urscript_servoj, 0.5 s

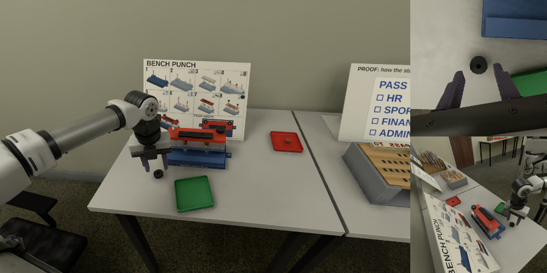R joints -83 108 90 113 73 83 -43, 648 194 50, 0 0 -100, 25 -97 0, 46. Torso joints 495. Base. Head 5 40. Camera 255 7 516, 76 6 -64, 8 -100 0
servoj([-1.4516, 1.8825, 1.5715, 1.9667, 1.2827, 1.4487, -0.7523])
rq_move(148)
set_torso([0.495])
set_base([0.000, 0.000, 0.0000])
set_head([0.0798, 0.6987])

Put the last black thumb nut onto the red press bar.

servoj([-1.4428, 1.8494, 1.6258, 1.9812, 1.3353, 1.4072, -0.7660])
set_base([0.000, 0.000, 0.0001])
set_head([0.0786, 0.6990])
